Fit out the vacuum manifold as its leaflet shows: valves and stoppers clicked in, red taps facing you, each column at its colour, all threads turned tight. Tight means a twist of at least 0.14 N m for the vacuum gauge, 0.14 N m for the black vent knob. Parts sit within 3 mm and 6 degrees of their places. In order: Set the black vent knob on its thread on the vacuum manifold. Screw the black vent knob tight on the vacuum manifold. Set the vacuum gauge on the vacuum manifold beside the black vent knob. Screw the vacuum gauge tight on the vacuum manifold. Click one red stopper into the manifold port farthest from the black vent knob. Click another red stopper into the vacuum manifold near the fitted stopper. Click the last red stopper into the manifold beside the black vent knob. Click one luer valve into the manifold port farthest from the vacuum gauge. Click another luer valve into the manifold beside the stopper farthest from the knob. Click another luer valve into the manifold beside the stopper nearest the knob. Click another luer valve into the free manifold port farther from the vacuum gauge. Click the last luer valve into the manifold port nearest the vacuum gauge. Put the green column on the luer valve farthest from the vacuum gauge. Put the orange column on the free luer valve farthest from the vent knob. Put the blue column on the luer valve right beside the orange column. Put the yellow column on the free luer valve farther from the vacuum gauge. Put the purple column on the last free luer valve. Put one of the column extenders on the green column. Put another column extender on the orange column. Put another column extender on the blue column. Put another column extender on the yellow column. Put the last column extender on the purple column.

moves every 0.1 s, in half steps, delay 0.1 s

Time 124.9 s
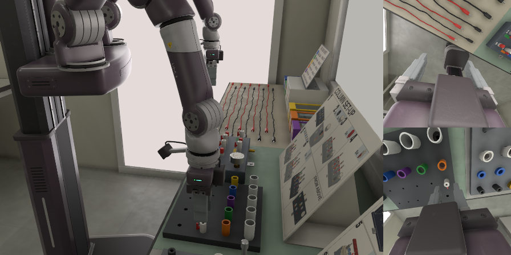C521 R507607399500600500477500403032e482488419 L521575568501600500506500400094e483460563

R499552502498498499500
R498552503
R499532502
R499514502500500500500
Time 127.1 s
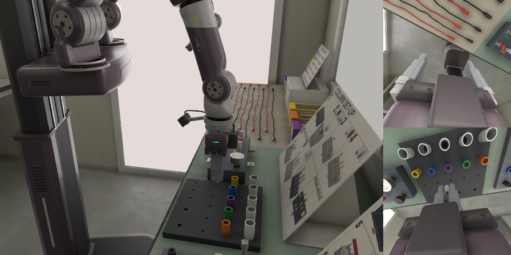C521 R517598427500600499478499402014e488479439 L521575568500600500506500400094e483459563

R541478607
R541484607
R541490607
R539498606
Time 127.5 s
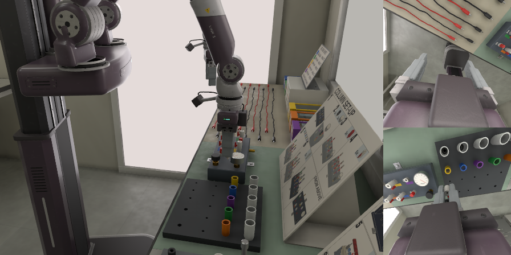C521 R527593451500600499478499402014e492476457 L521575568501600500506500400094e482459563

R539512606
R536526600
R529536578
R519540551
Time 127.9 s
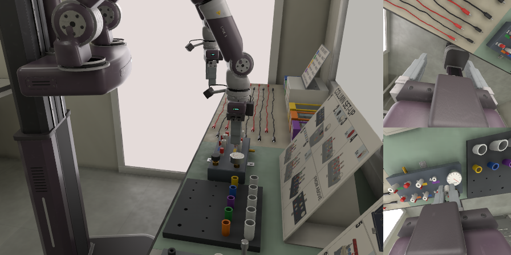C521 R534595470499600499478498402014e495481467 L521575568501600500506500400094e482459563

R508526527
R502510508
hold
hold
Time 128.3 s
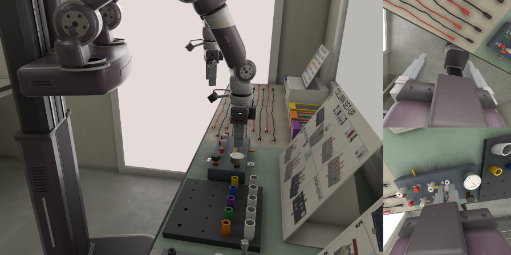C521 R537601477500600499478499402014e498487471 L521575568501600500506500400094e482459563

hold
hold
R497512501
R496524499501502498500
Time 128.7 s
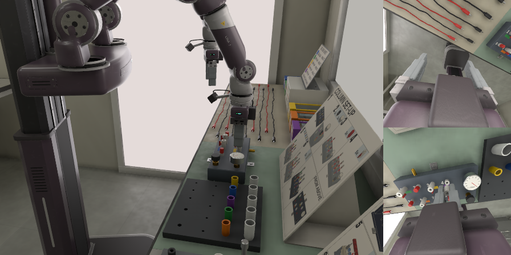C521 R537602477500600499478499402014e498487471 L521575568501600500506500400094e482459563

R496526499
R497520498
R498518499
R497522501
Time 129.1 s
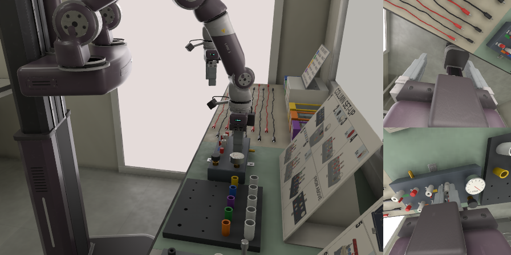C521 R537606477500600500478500403014e499491471 L521575568501600500506500400094e482459563

R497526501
R497530501
R496526499
R496524499
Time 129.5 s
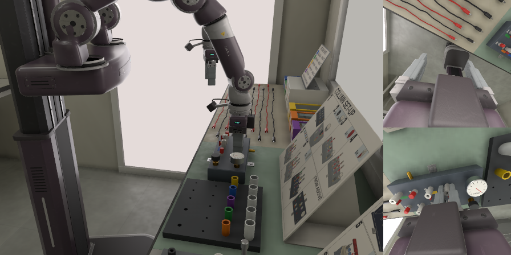C521 R537608477501600500477500403014e499493471 L521575568501600500506500400094e483460563

R496510499
R496496499
R496494499
hold
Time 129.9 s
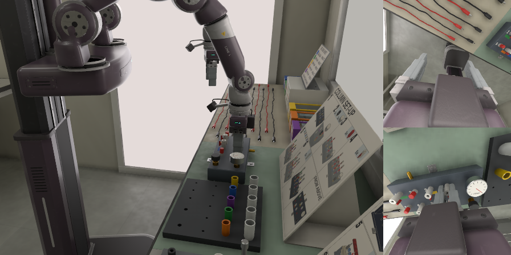C521 R537608477500600500478500403014e499492471 L522575568500600500506500400094e483460563

hold
hold
R497494501500500500518
hold
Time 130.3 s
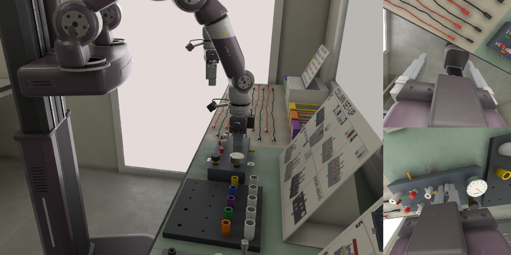C521 R537608477501600500478500403015e499492471 L521575568501600500506500400094e482459563

hold
hold
R498498499
hold
hold
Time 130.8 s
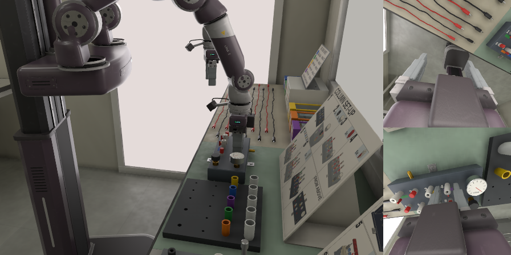C521 R537607477501600500477500403032e499492471 L521575568501600500506500400094e482459563

hold
R498474499
R497450493e485464494
R491442463e480458472
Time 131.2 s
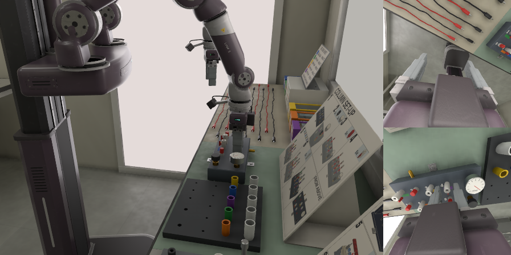C521 R537602477501600500477500403032e497488471 L522575568500600500506500400094e482459563

R483452426499500502504
R478466401
R477480395
R476490392
